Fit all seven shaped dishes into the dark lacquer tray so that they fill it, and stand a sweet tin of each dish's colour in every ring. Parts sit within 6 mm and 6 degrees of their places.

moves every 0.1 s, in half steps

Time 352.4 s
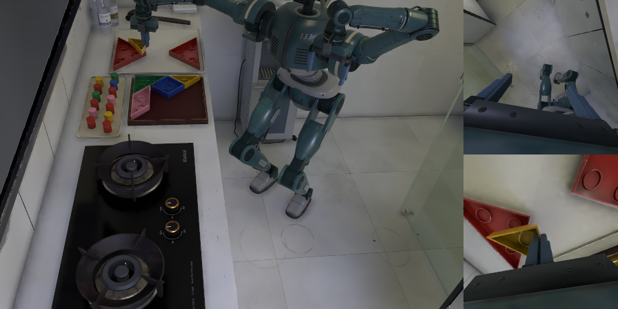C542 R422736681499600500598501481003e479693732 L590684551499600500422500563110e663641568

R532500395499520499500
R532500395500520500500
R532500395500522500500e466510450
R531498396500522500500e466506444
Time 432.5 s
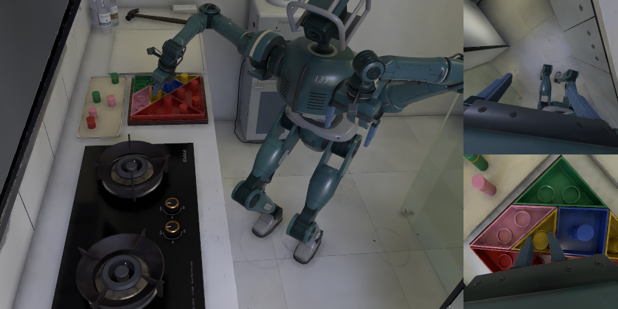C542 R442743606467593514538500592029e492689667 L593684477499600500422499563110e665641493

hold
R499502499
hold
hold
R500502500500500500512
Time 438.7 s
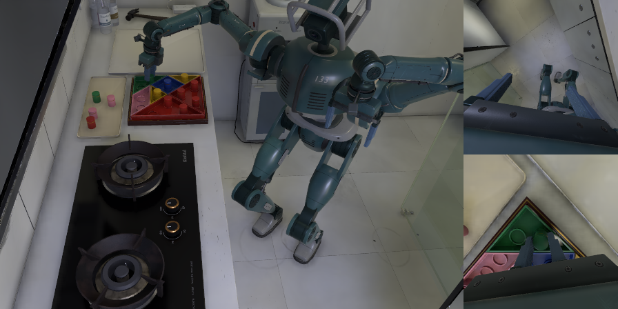C542 R432744632486599506545501589029e500687673 L593684477499600500422499563110e665641493

R500504500500500500512
hold
hold
hold
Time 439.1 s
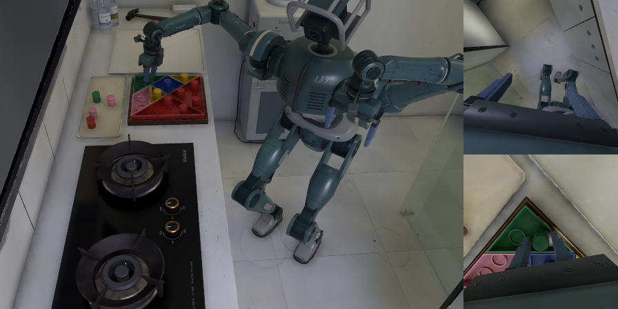C542 R432744632486599506545501589041e500687673 L593684477499600500422499563110e665641493

R497486497
R493464493
R478456477
R456464451499500499500
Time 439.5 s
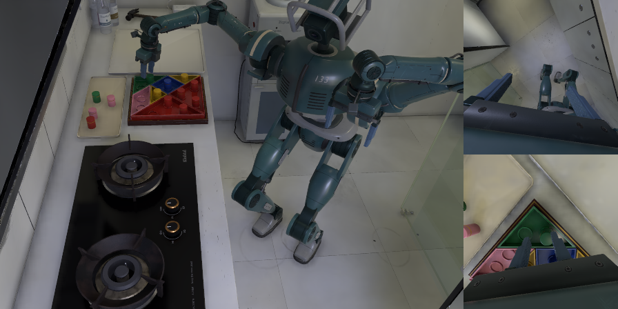C542 R430738630485599506545501589041e498687672 L593684477499600500422499563110e665641493

R437480431
R430492423499500496500
R428498422499500496500
R430500423499500496500
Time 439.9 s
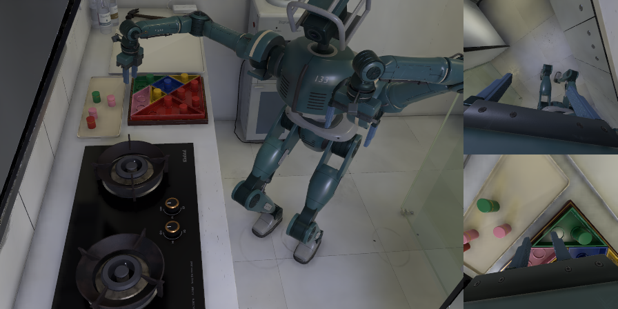C542 R414736612489599505545501589041e481693657 L593684477499600500422499563110e665641493

R430502423497500497500
R431504425499500499500e443520400
R442512436499500499500
R457520455
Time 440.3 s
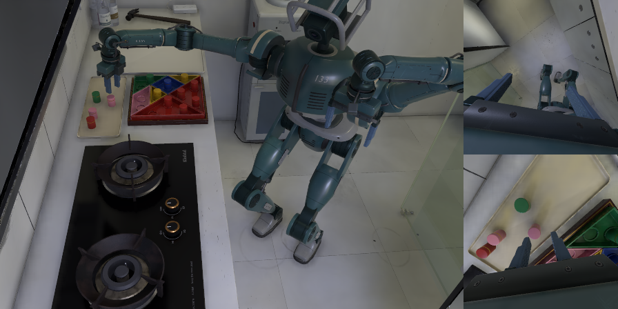C542 R401737597493600503545501589041e469698635 L593684477499600500422499563110e665641493

R476522478
hold
hold
hold
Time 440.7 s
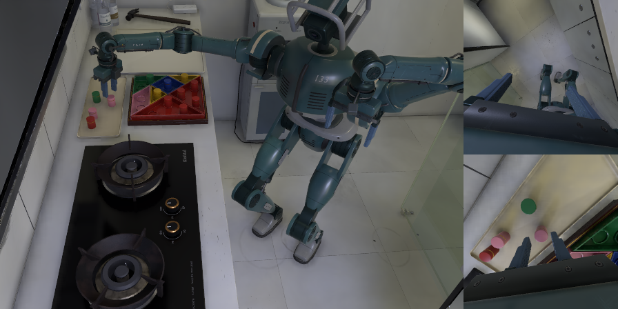C542 R399740596492600503545501589041e467699631 L593684477499600500422499563110e665641493

hold
R499514501
R499528501
R500536500
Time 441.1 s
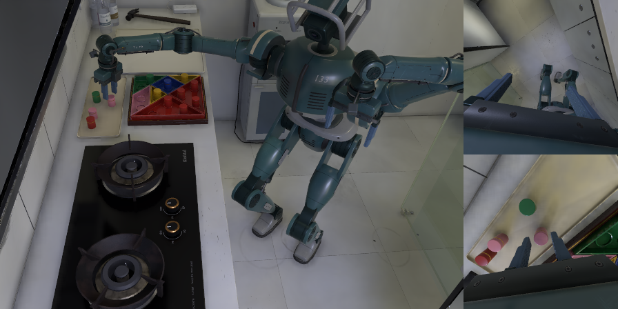C542 R399743596492600503545501589041e468700631 L593684477499600500422499563110e665641493

R500534500
R500522500
hold
hold
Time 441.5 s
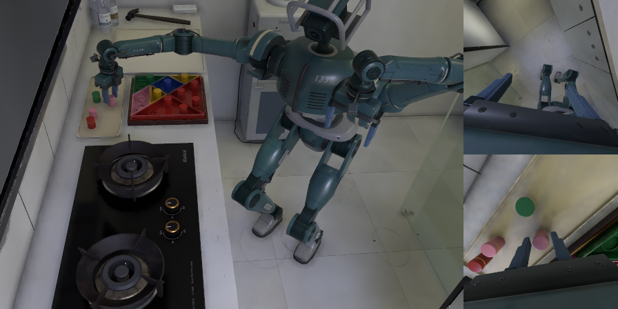C542 R399747596492600503545501589041e468701632 L593684477499600500422499563110e665641493

R500500500500500500485
hold
hold
hold
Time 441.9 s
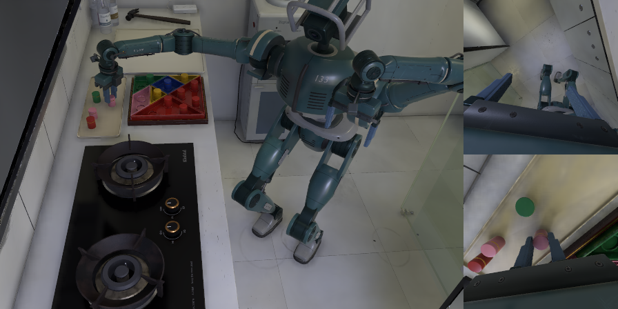C542 R399747596492600503545501589029e468701632 L593684477499600500422499563110e665641493

R500496500
R500480500
R503460500
R521448505
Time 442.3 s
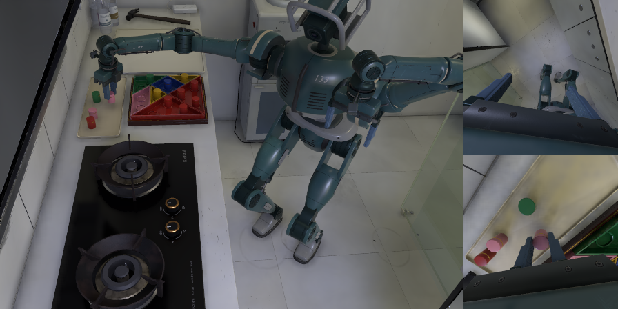C542 R399742596492600503545501589029e468700632 L593684477499600500422499563110e665641493

R544448511
R569464517
R583484520
R589498521
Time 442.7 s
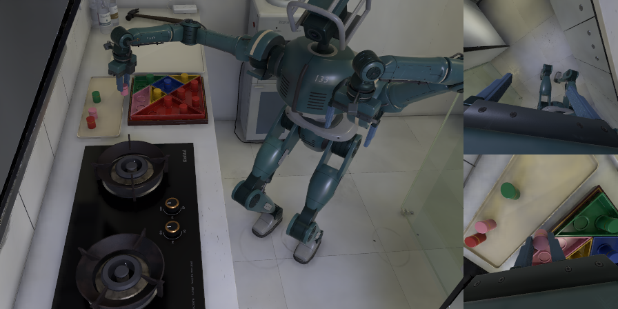C542 R414735600491599503545501589029e473697645 L593684477499600500422499563110e665641493

R584504519
R566508514
R546512511
R524510505
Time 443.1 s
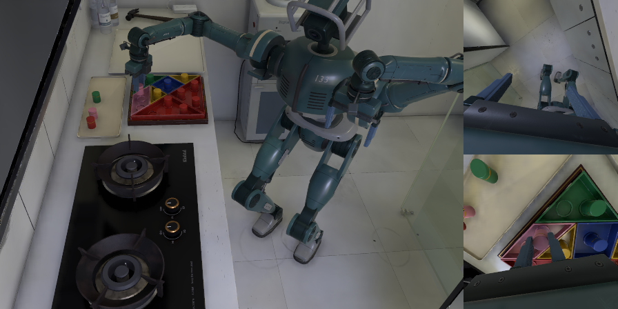C542 R426737602491600503545501589029e481693656 L593684477499600500422499563110e665641493

hold
hold
hold
R499512501
R499524501
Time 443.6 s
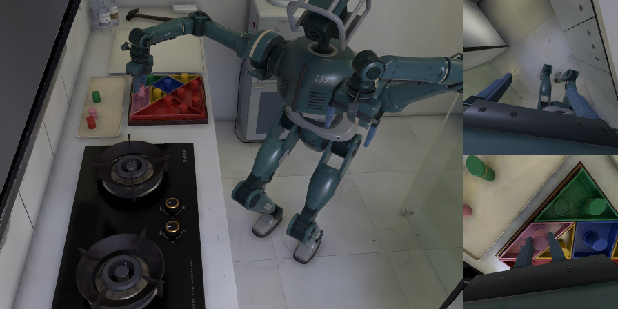C542 R427738603492600503545501589029e481693657 L593684477499600500422499563110e665641493

R499526501
R500522500
R500518500
R500516500
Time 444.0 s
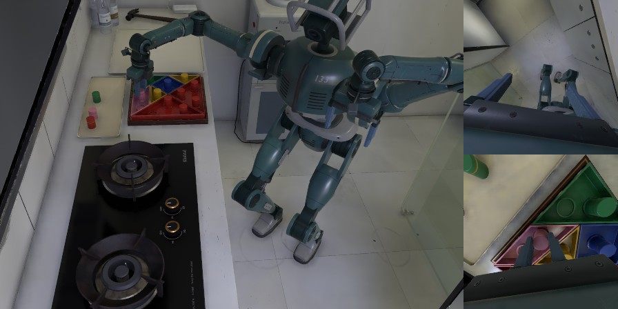C542 R427743603492600503545501589029e481693657 L593684477499600500422499563110e665641493

hold
hold
R500502500
hold
R500502500500500500512
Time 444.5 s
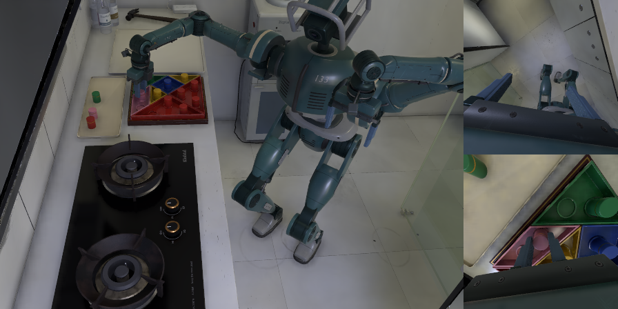C542 R427744603491600503545501589030e482693657 L593684477499600500422499563110e665641493

hold
hold
hold
R499488499
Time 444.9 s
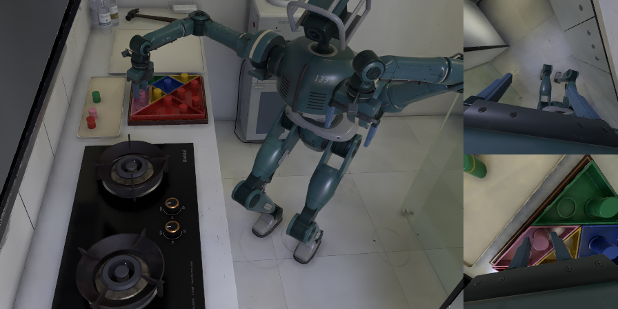C542 R427744603492600503545501589041e482693657 L593684477499600500422499563110e665641493

R496466496
R482458481501496501500
R459464457503490506500
R439478436504482510500
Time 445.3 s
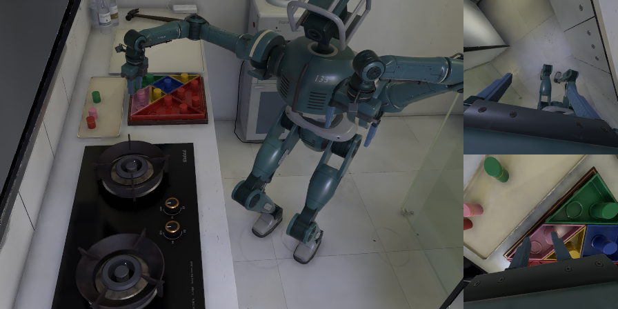C542 R423737598490599504542501591041e477695652 L593684477499600500422499563110e665641493

R431488428505478511500
R430496426505474514500e458518418
R427498423505470517500e467508421
R425498425504470518500
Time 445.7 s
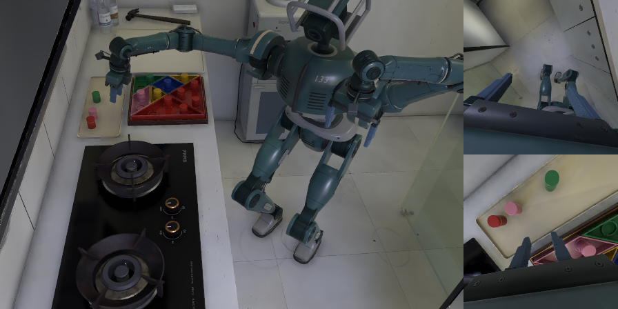C542 R406735580478597504521501598041e469699634 L593684477499600500422499563110e665641493

R427498426502472517500
R430500426502472517500
R431504428502474517500
R442510439501480513500
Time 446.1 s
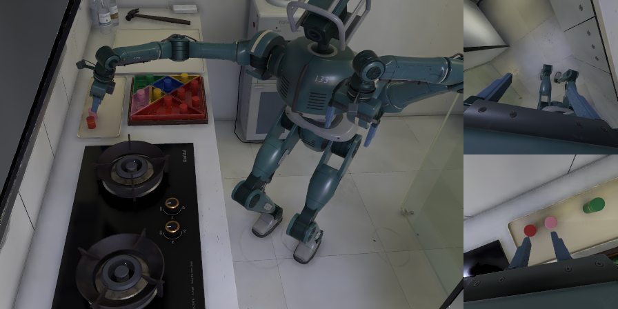C542 R391736565467594500502501600041e464699616 L593684477499600500422499563110e665641493

R460520458500486508500
R476520478
R490512493498498504500
hold
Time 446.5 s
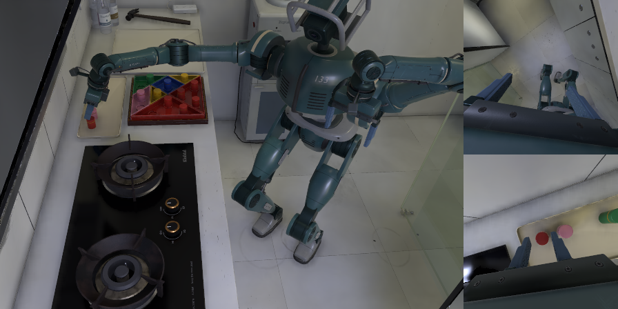C542 R387739560464593498498501600041e464700609 L593684477499600500422499563110e665641493

hold
hold
R499514499
R497528500
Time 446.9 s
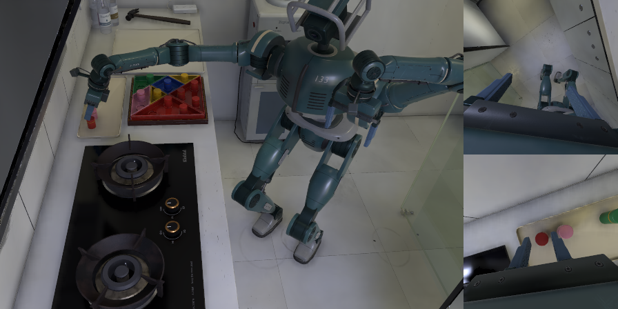C542 R387740560464593498498501600041e464701609 L593684477499600500422499563110e665641493

R499538501
R500536500
R500522500
hold
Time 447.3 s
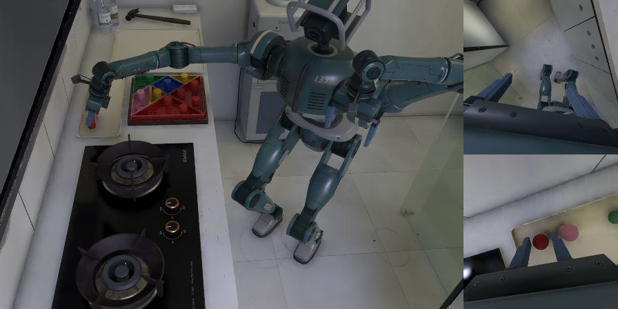C542 R387746560464593498498501600041e464703610 L593684477499600500422499563110e665641493

hold
R500500500500500500485
hold
hold
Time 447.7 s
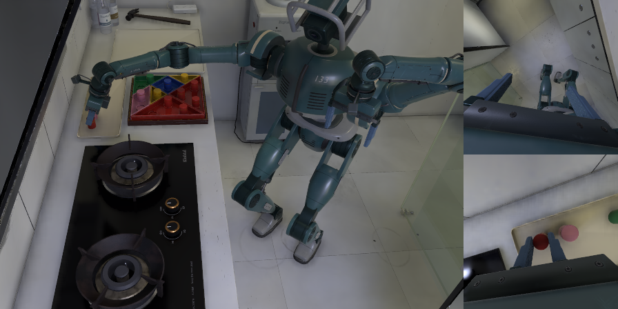C542 R387747560464593498498501600030e464703610 L593684477499600500422499563110e665641493

hold
R500496500
R500476500
R506452500
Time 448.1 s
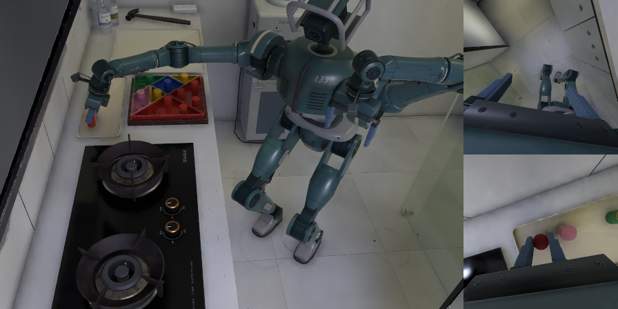C542 R387743560464593498498501600029e464702610 L593684477499600500422499563110e665641493

R527438508
R552440517
R576462527
R594486532501500499500
